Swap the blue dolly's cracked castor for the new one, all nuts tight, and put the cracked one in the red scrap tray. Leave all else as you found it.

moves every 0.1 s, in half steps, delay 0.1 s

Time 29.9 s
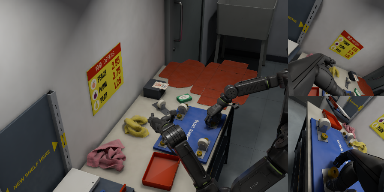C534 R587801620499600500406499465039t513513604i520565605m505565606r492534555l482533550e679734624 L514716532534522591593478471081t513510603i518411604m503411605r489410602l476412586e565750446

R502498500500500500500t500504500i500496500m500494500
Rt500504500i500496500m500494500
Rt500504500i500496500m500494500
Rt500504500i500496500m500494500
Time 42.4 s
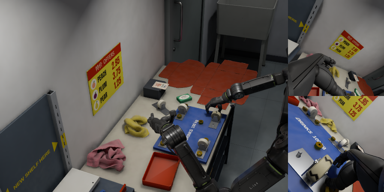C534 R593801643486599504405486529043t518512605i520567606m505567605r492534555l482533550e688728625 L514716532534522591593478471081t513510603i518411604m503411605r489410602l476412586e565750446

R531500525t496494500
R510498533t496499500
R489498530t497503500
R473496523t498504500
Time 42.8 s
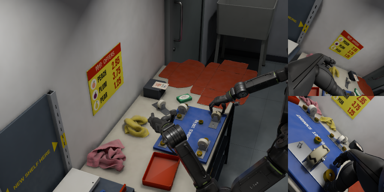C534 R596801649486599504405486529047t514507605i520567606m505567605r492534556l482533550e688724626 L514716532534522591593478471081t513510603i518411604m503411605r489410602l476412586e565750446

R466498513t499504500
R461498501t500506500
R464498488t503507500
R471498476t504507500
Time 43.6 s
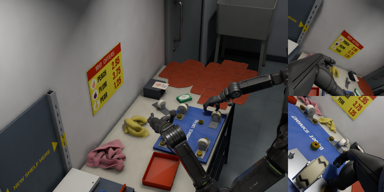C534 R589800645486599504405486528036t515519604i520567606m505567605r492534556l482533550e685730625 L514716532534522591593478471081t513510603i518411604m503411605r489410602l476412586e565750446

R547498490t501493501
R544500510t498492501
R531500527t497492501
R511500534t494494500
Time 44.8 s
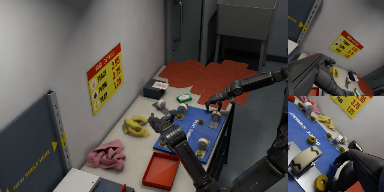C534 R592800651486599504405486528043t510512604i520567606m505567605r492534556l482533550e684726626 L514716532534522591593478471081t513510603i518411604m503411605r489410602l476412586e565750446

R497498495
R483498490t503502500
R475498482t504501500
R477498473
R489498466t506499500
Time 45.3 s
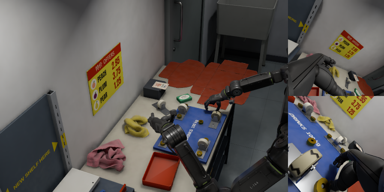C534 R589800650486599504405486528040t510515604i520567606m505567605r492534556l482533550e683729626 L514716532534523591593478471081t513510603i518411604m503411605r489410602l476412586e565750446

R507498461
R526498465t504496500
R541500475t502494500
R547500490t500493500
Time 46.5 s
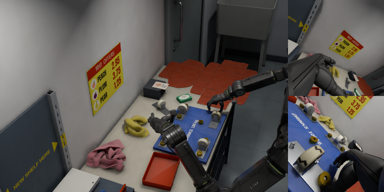C534 R592800650487599504405486529049t509506604i520567606m505567605r492534556l482533550e684726626 L514716532534522591593478471081t513510603i518411604m503411605r489410602l476412586e565750446

R471498476t504507500
R487498466t506505500
R507498461t506502500
R526498463t506499500
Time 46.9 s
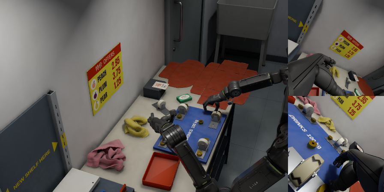C534 R588800647487599504405486528038t511516604i520567606m505567605r492534556l482533550e683729626 L514716532534522591593478471081t513510603i518411604m503411605r489410602l476412586e565750446

R540498471t504496501
R547500489t502493501
R544500512t499492501
R531500527t497492500
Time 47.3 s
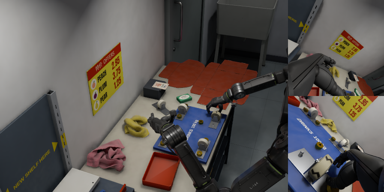C534 R594800643486599504405486529039t518516604i520567606m505567605r492534556l482533550e688725626 L514716532534522591593478471081t513510603i518411604m503411605r489410602l476412586e565750446

R511498534t495494500
R490498533t494497500
R473498525t494500500
R464498513
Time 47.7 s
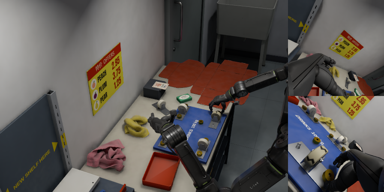C534 R595800650486599504405486529049t513505605i520567606m505567605r492534556l482533550e686724627 L514716532534522591593478471081t513510603i518411604m503411605r489410602l476412586e565750446

R461498501t498505500
R464498488t501506500
R473498476t504507500
R488498468t505505500
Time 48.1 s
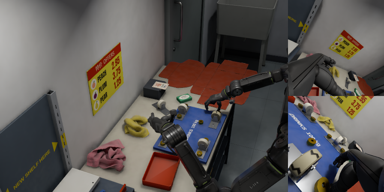C534 R588800649487599504405486528044t507511604i520567606m505567605r492534556l482533550e683728626 L514716532534523591593478471081t513510603i518411604m503411605r489410602l476412586e565750446

R507498461t506503500
R526498465t505500500
R541498473
R549502488498500492500t501495501
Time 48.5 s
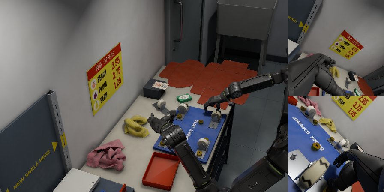C534 R591800643486599504405486529038t516517604i520567606m505567605r492534556l482533550e686727625 L514716532534522591593478471081t513510603i518411604m503411605r489410602l476412586e565750446

R551506506495500479500t498494501
R543506514491500473500t497495501
R525502510493500479500
R511498503t498500500
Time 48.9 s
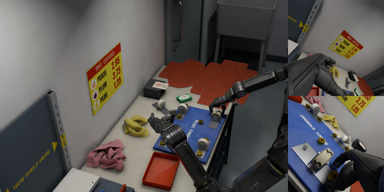C534 R598801645497600501404497529044t514511605i520567606m505567605r492534556l482533550e686722627 L514716532534522591593478471081t513510603i518411604m503411605r489410602l476412586e565750446

hold
hold
hold
Rt500505500i500494500m500495500
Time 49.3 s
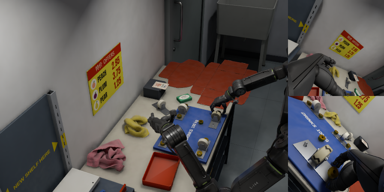C534 R599801645500600500404500529044t512511605i520567606m505567605r492534556l482533550e686721627 L514716532534522591593478471081t513510603i518411604m503411605r489410602l476412586e565750446

R501500498500502500500
Rt500505500i500494500m500495500
R501498498500500500500t500505500i500493500m500495500
Rt500505500i500493500m500495500
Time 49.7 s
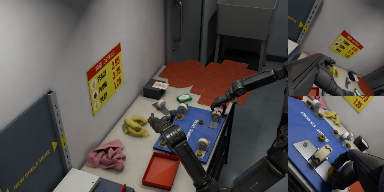C534 R599801645500600499405500530032t513516605i520560606m505562605r492534556l482533550e686722627 L514716532534522591593478471081t513510603i518411604m503411605r489410602l476412586e565750446

R501498498t500505500i500493500m500495500
Rt500505500i500493500m500495500
Rt500506500i500498499m500494500
Rt500501500m500494500
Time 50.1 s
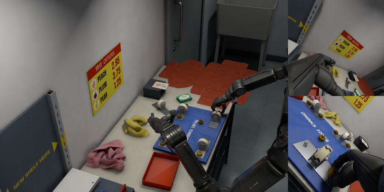C534 R599801645500600500404500529022t512520605i520555607m505555606r492534556l482533550e686721627 L514716532534522591593478471081t513510603i518411604m503411605r489410602l476412586e565750446

R503498497500494500500t501505499i499493498m500498499e495494503
R503500497500470500500t501509497i499490498m500497498r500500499l500500499e489488507
R503500497500446500500t501514496i498488498m500495497r500500497l501500498
R501498498502428500500t502515496i498488497m500493497
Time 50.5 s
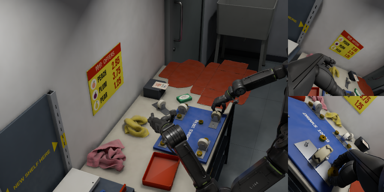C534 R599801645501600499402501520020t512522605i521555606m505555606r492534555l482533549e685720628 L514716532534522591593478471081t513510603i518411604m503411605r489410602l476412586e565750446

R501494498500442502500i498487496r500500498l501500498
R501492498500466502500r500500498l500500498
R502490500r500500498l500500498
R501488498500496500500
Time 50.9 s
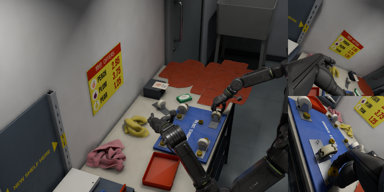C534 R599800645500600500400500490020t511522605i521554606m505554605r492534552l483533547e684721628 L514716532534522591593478471081t513510603i518411604m503411605r489410602l476412586e565750446

Rt503515496r500500498l500500498
hold
Rr500500498l500501498
hold
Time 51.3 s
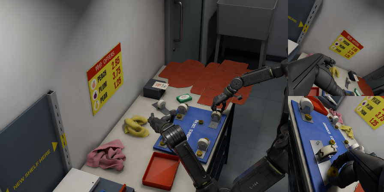C534 R599799645500600500401500489019t511522605i521554606m505554605r492534550l482533544e684720628 L514716532534522591593478471081t513510603i518411604m503411605r489410602l476412586e565750446

hold
R501492498t504515496r499501499l500501499
R501486498
R501480498500502500500
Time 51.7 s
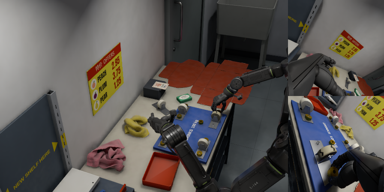C534 R599799645500600500401500489020t512522605i521554606m505554605r492534548l482534543e684720629 L514716532534522591593478471081t513510603i518411604m503411605r489410602l476412586e565750446

R500476500500506500500t503511497i498490497m500496498r500501499l500501500
R494478501500514500500
R489486505500522500500m500497499r500501499
R483494506500532500500r500501499
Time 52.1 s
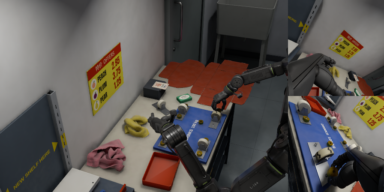C534 R598796645500600500400500494020t513521605i521553606m505553605r492535547l482535543e684718629 L514716532534522591593478471081t513510603i518411604m503411605r489410602l476412586e565750446

R479500507500540500500
R475504508500544502500
R475506508502546501500
R476506510502546501500
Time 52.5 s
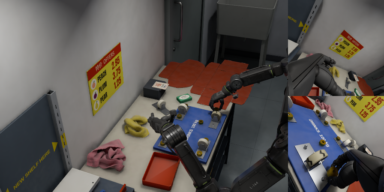C534 R594796647500600499402501517020t513521605i521553606m505554605r492536547l482535543e683721629 L514716532534522591593478471081t513510603i518411604m503411605r489410602l476412586e565750446

R478506510502546500500t502514497i497490497m500496499
R478506510500546500500t502516496i497489496m500495498
R476506510500548500500e475538492
R476504510500548502500
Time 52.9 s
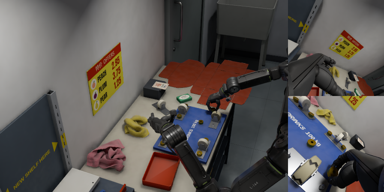C534 R590798649501600500410501544020t513521605i520553606m506553605r492536547l482535543e680727627 L514716532534522591593478471081t513510603i518411604m503411605r489410602l476412586e565750446

R476504510502548501500i498489497
R478506510502546501500
R477508508502544500500t502514496
R479508507500540500500t502516496
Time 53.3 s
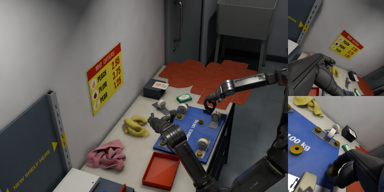C534 R585799651500600500428500570020t513521605i520554606m506553605r492536547l482535543e675734625 L514716532534522591593478471081t513510603i518411604m503411605r489410602l476412586e565750446

R483510506500532500500
R490514502502522500500
R496516499502512500500t501512497i499491497m499497499
R498514499
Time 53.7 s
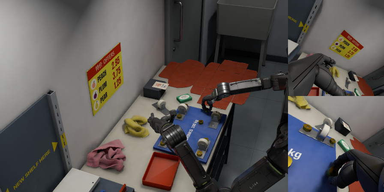C534 R583802652500600500440500580020t513521605i521554606m505553605r492536547l482535543e670739623 L514716532534522591593478471081t513510603i518411604m503411605r489410602l476412586e565750446

R500510500
Rm500497499
hold
hold
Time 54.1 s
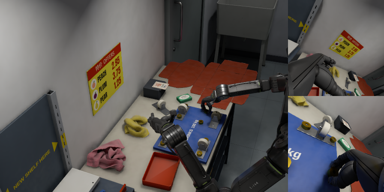C534 R583803653500600500441500580020t512521605i521553606m505553605r492536547l482535543e670740622 L514716532534522591593478471081t513510603i518411604m503411605r489410602l476412586e565750446

R501500498500502500500t502509498i498493498m500498499
Rt501503500i499498500m500499500
Rt500499500i500501500m500501500
R501498498t500499500i500501500m500501500
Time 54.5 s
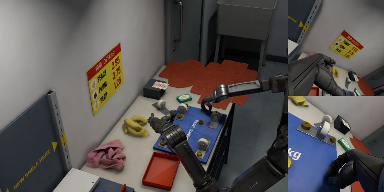C534 R583803653500600500441500581022t512520605i521554606m505554605r492536547l482535543e669740622 L514716532534522591593478471081t513510603i518411604m503411605r489410602l476412586e565750446

R501490498t500498500i500502500m500502500
R501478498t500498500i500502500m500503500
R502460500501502504500t500495500i500506500m500506500r500499501l500499501
R502446500500506508500t501491500i500512499m500511500l500500502
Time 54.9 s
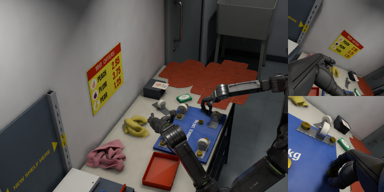C534 R583801652500600500441500581027t512518605i521557606m505557605r492536547l482535543e670739623 L514716532534522591593478471081t513510603i518411604m503411605r489410602l476412586e565750446

R504434499499514515500t501490500i499513499m500512500r500498505l500499503
R505430497497520521500t500495500r500499504l501498504
R508436492497526528500i499503500l501498504
R513450486497528530500r500500502
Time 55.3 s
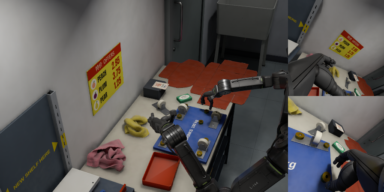C534 R583789652488599500451495587049t512509605i520570606m505570605r492534552l482533547e675735625 L514716532534522591593478471081t513510603i518411604m503411605r489410602l476412586e565750446

R518468481497530532500
R523482476497532532500r500500502l500500501e536494495
R526494471497532532500l500500501
R525500467497532532500r500500502l500500501
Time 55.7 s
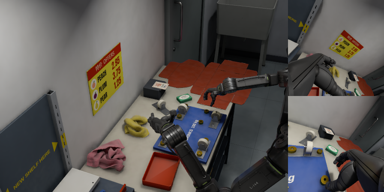C534 R585785649472596501467489594048t512509605i520570606m505570605r492534553l482533549e682733624 L514716532534522591593478471081t513510603i518411604m503411605r489410602l476412586e565750446

R525502467496532534500
R526504465496532534500
R526504465497532532500r500500501
R526504465497532532500
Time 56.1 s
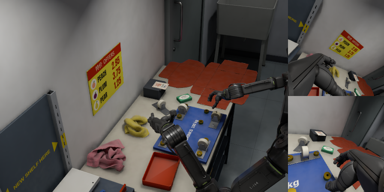C534 R589785643453588508491487599048t512509605i520570606m505570605r492534555l482533550e687737620 L514716532534522591593478471081t513510603i518411604m503411605r489410602l476412586e565750446

R527504467497532532500
R525504467498532533500e522538464
R524504465497532532500e521542460
R524504465498530533500e521554445
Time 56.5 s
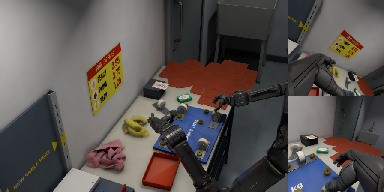C534 R593786638439577517513489599048t512509605i520570606m505570605r492534556l482533550e692743614 L514716532534522591593478471081t513510603i518411604m503411605r489410602l476412586e565750446

R524504465498530533500e523570426
R526504465497532532500e521576410
R525502467497530530500e515574404
R521502470497528528500e511564403
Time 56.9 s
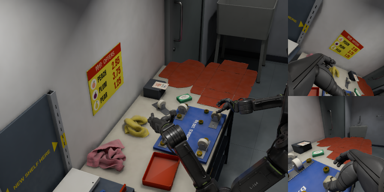C534 R597786633430566526530494595048t512509605i520570606m505570605r492534556l482533550e696755600 L514716532534522591593478471081t513510603i518411604m503411605r489410602l476412586e565750446

R515504478499520521500e505550419
R511502485499514515500e501534438
R506502490500508508500
hold
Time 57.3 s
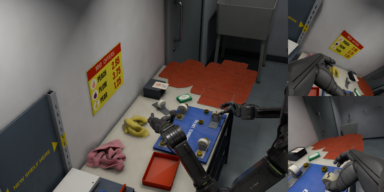C534 R599786630426558534542500591048t512509605i520570606m505570605r492534556l482533550e697762589 L514716532534522591593478471081t513510603i518411604m503411605r489410602l476412586e565750446

hold
hold
R500508500
R499520502e493514481
